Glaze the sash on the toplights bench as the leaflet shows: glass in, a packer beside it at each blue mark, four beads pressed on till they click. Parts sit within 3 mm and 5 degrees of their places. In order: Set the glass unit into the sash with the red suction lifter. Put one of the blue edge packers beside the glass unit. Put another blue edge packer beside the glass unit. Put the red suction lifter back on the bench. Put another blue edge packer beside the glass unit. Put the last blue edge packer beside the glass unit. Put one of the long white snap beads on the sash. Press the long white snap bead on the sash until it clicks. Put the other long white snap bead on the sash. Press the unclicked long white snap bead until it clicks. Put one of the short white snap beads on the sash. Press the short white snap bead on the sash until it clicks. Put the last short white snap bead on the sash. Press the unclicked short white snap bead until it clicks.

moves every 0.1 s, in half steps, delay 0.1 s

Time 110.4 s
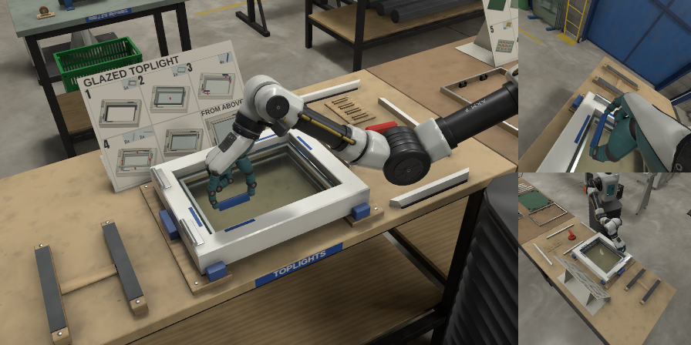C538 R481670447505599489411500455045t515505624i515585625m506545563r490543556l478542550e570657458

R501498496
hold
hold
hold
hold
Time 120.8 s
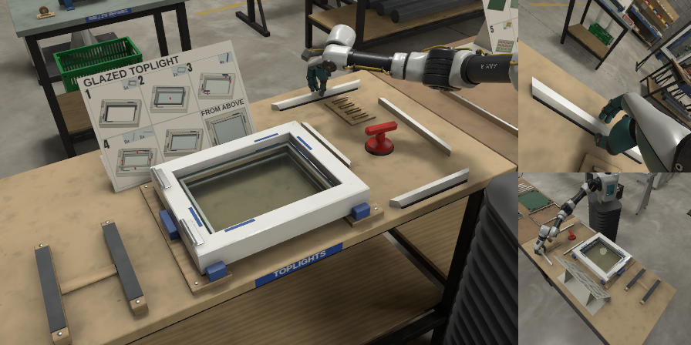C538 R541698606502600497459504591025t515528624i523567625m506567625r490540566l479539560e612646531

Rt500502501
R504498498t500503500i500496500m500496500
Rt500504500i500496500m500496500
R503496495t500505500i500496500m500496500
Ri500496500m500496500
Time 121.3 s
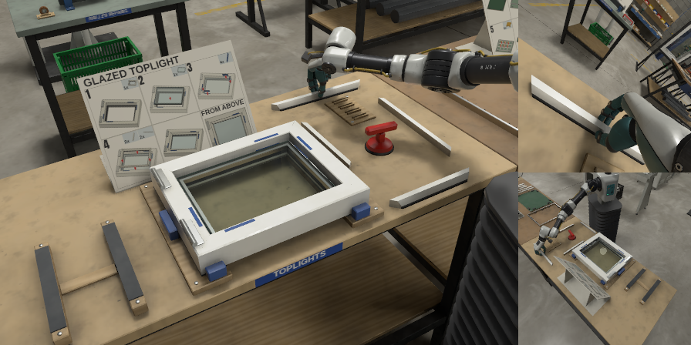C538 R541699606501600497459504591015t515532624i523562625m506562625r490540566l479539560e611647530

Rt500501500i500499500m500499500
Rt500506498i500498499m500498499r500500499l500500499
Rt501511496i499496498m500496498r500500497l500500497
Rt501514495i499494498m499494497
Rr500500497l501500497
Rt501513496i499493498m499493497r500500497l501501497
hold
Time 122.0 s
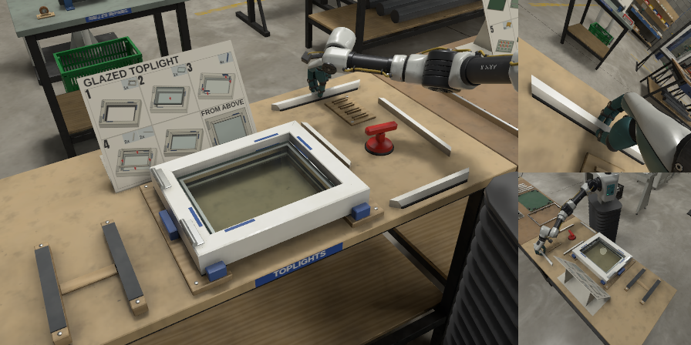C538 R541699606502600497459504591011t515535624i523561625m506561625r490540563l479539557e611647530

R503484495r500500497l500500498
R502464494i499493498r500500497l500500498
R498434489
R490406479499498502500
R485388470r499501498l500501498
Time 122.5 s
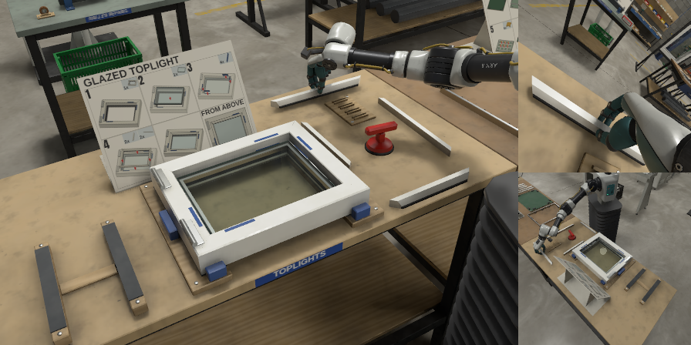C538 R540694605502600497459504591011t515534624i523560625m506560625r491540559l479540553e613645532

R479380464498498499500
R477382460
R475382458498498499500r500501499l500501499
R476394447496498499500
R478410426
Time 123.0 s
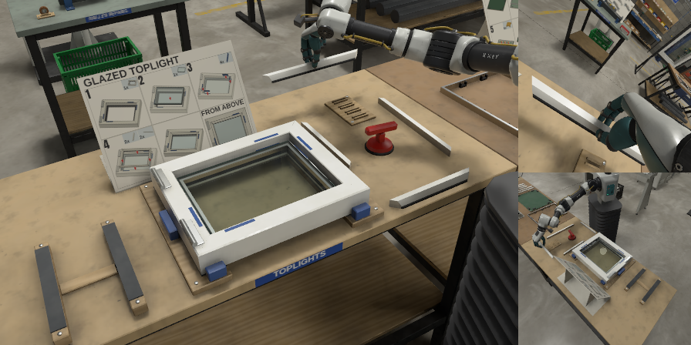C538 R534666598502600496458504591011t515534624i523560625m506560625r490541557l478541551e611637535

R479438405497498498500m500494498r500502499
R480468389497496498500
R472490383
R458498385
R443500390
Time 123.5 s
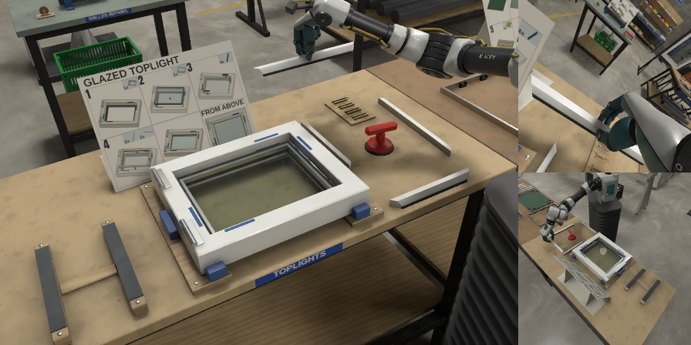C538 R528653575503600494456507590011t515534624i523560625m506560625r490543556l478541551e607639532

R432500394
R428498397498498499500
R427496398
R430498400
R432504402
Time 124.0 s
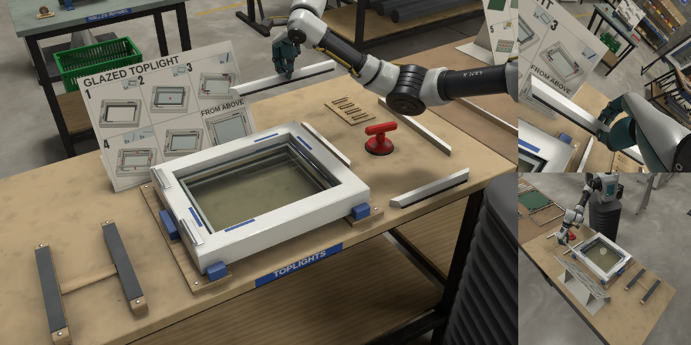C538 R512654550503600493456508589011t515534624i523560625m506560625r490543556l478541551e584649509

R432512402
R429520402498500499500
R431532406
R434542410
R438552413
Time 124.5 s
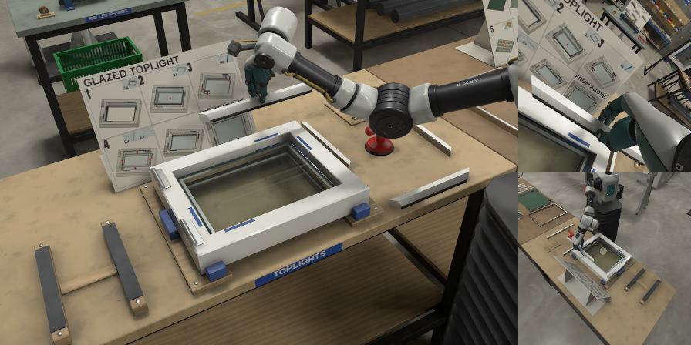C538 R494658526504600492456509589011t515534624i523560625m506560625r490543556l478541551e569648486

R443550421
R452546432499498502500
R465532452
R480518469
R491506484
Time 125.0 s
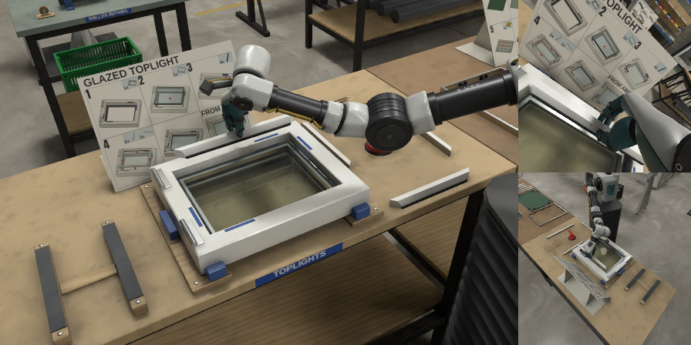C538 R480670509504600491455510589011t515534624i523560625m506560625r490543556l478541551e564644472

R497500493
R502498497
hold
hold
hold
hold
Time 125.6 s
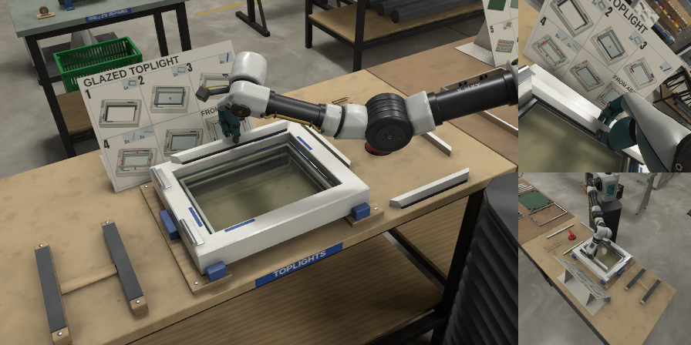C538 R479672507504600491455510589011t515534624i523560625m506560625r490543556l478541551e564644470

R503496500
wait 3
R507510505505500496500
R510524510507500493500
R510532507506500492500
R505528503
R501518498
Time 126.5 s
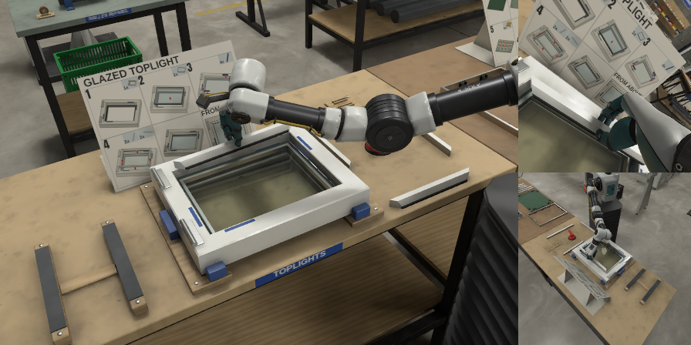C538 R480676508508600494455508589011t515534624i523560625m506560625r490543556l478541551e564644470

R498510499
R494502498
R491500499
R492500497
R497498498500500503500
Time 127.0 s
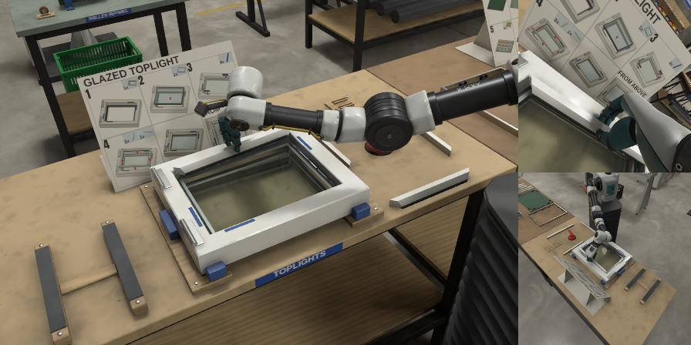C538 R478680509508600495455509589011t515534624i523560625m506560625r490543556l478541551e563643470

R500498500498500506500
R503500500497500508500t501510497i499495499m500496498
R504500501498500506500t500504499i500499499m500499499
R504500501499500504500t500499500i500501500m500501500
R504500501t500497500i500504500m500504500
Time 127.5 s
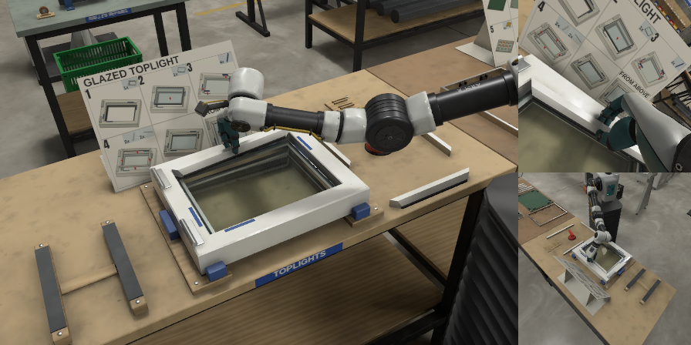C538 R477681508505600493455508589012t515533624i523559625m506559625r490543556l478541551e564644471

R504496501499500502500t500496499i500505500m500505500
Rt500497500
Ri500504500
hold
hold
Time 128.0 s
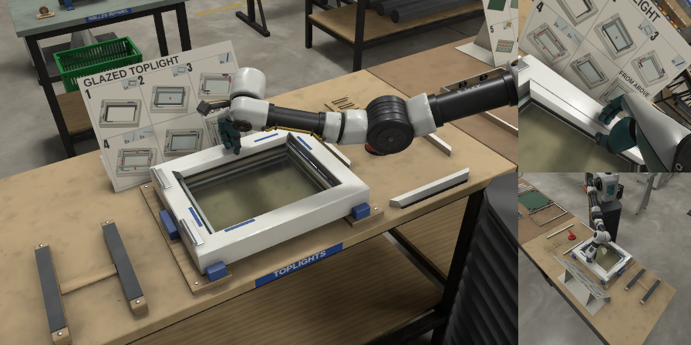C538 R477681509503600493455508589022t515528624i523565625m506565625r490543556l478541551e565646471

R506490492505500503500
R510486485511500505500i500501501
R515488474513500506500r500499502l500499502
R519494469513500506500m500501501r500498506l500498505
R515502474513500506500i501500500r500499504l500499504
R509508484513500506500t500499500r500497504l501499506
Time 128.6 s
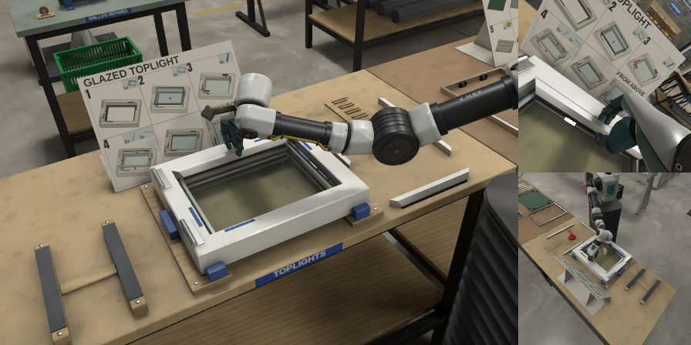C538 R479680505499600500455500589022t515528625i523566626m506565625r490542558l478540553e568653468

R502514497r500498504
R500518503l501499504
R499522504l500500502
R500530503r500500502
R502534501m501504501r500501501
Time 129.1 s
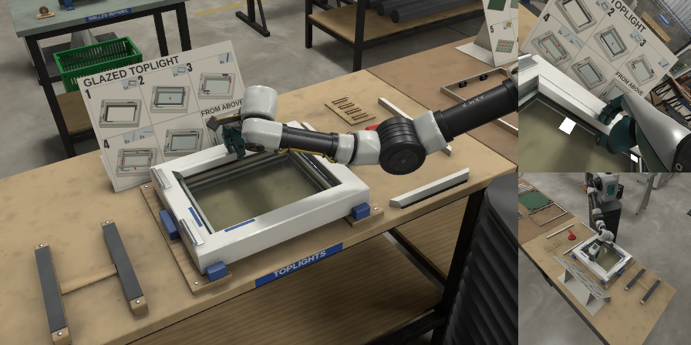C538 R480682504496600506455492589021t515528625i524564625m506563624r490539564l479539559e570656467

R503536500i500504501r500501501
R503536500i500505502m501506502r500501501
Ri500506502m501507503
R504534498i500507503
Ri501508503m501508504
hold
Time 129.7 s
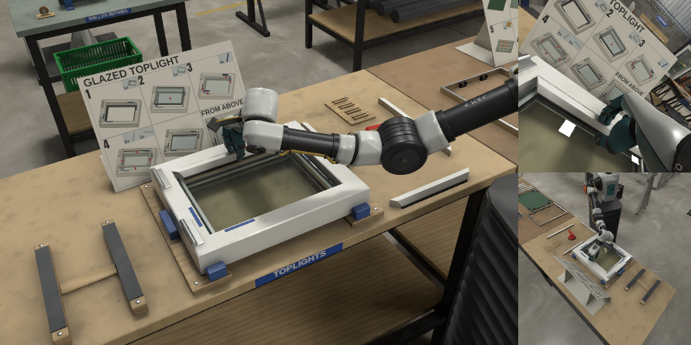C538 R479682505494600507455491589020t515528624i523562624m506563623r490540566l479539559e570656467

R504524498i501509503m500509504
R503504500497498493500i501510503
R508484503498492496500m500509504
R515464510502480501500i501509502
R525456513504468505500t500495500i500506499m500511501
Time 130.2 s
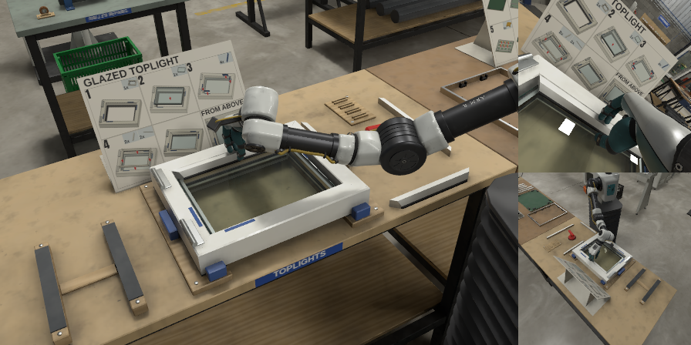C538 R480681504496600507453492588027t515528624i524570627m506569627r490540566l479539559e570657467

R532466510505462506500i500501498m500502498
R535480510507458507500i500499498m500498497
R531490512508458506500
R527492514508460506500
R527494514507460505500i500499500
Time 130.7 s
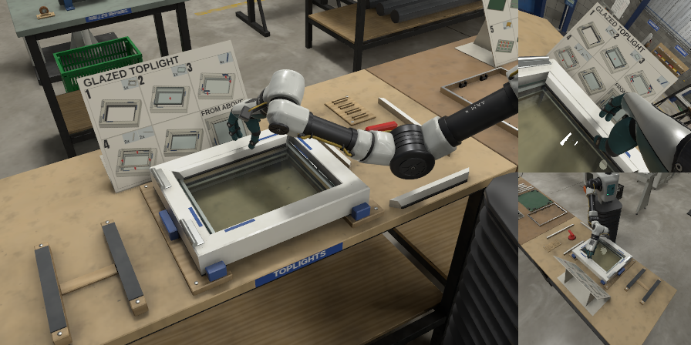C538 R486675508488599509429485569035t515523624i524572625m507573625r490540566l479539559e580668476

R528494512509460504500
R530494513510460502500
R530492513510460502500
R530492513509460501500
R530492513510460500500
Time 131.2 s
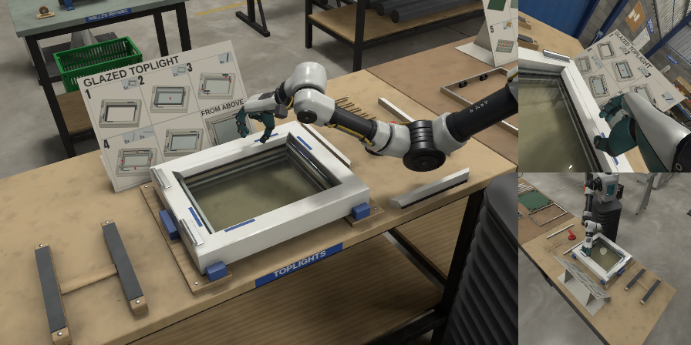C538 R492675512482598512411478539034t515523624i524571625m507572625r490540566l479539559e592673490

R530494513511460498500
R528494512511460498500
R528494512511460498500
R528492512512460496500
R528492512512460496500
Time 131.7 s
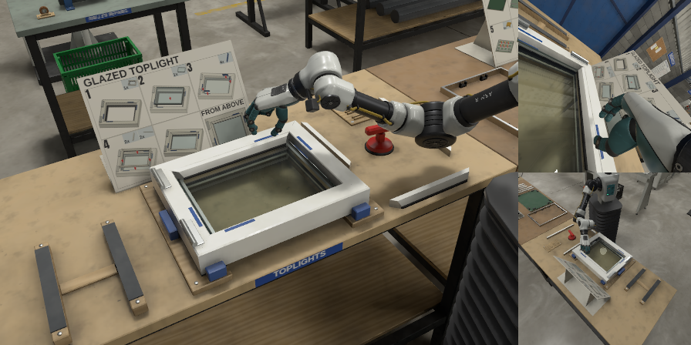C538 R499674516478596515403477505034t515523624i524571625m507572625r490540566l479539559e603670508

R527492514513462495500
R527492514513462495500
R527492514513462492500
R528492512512460489500
R525492513512462489500
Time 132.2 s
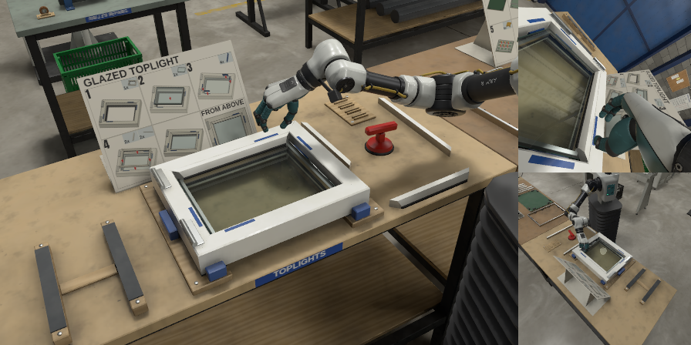C538 R505673520477596519406484470034t515523624i524571625m507572625r490540566l479539559e613658524

R525494513512462489500
R525494513512462489500
R526494511512464489500
R522492510512468489500
R519494508508474491500
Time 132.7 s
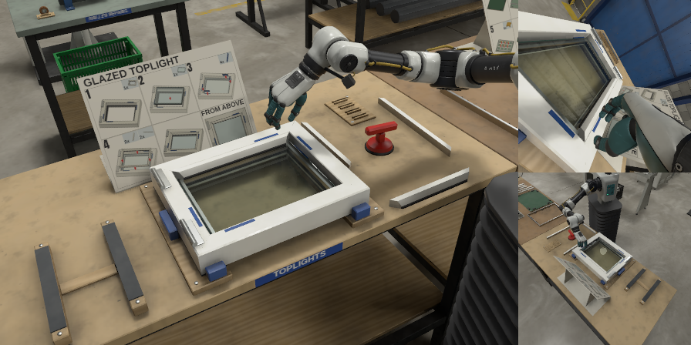C538 R511672523479595522420497440034t515523624i524571625m507572625r490540566l479539559e616647532

R512494504505482493500
R506496502502492497500
hold
hold
hold
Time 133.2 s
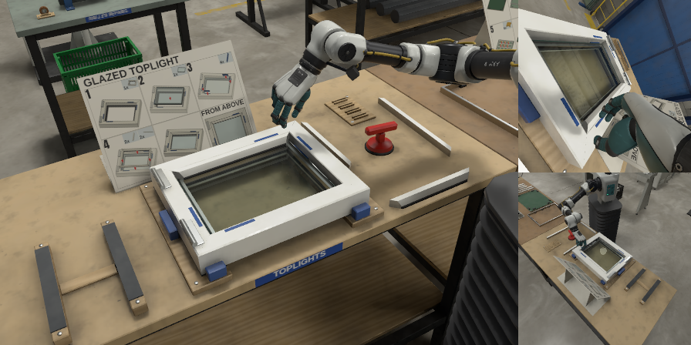C538 R514672525481595524429503430034t515523624i524571625m507572625r490540566l479539559e616644533

hold
hold
R500498497
hold
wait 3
B492501492
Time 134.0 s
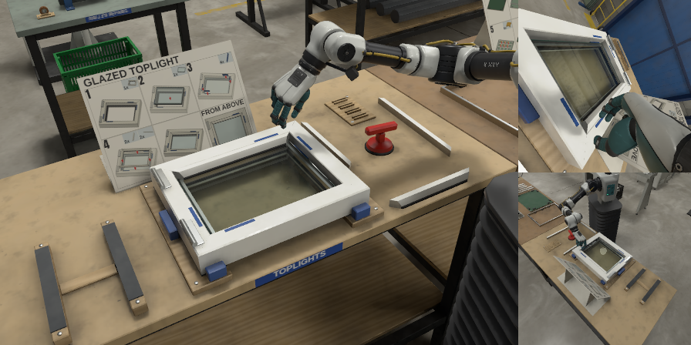C538 R513672525481595524428503430034t515523624i524571625m507572625r490540566l479539559e615645533

B479504479
B464507464
B452509451
B444511442
B440512438
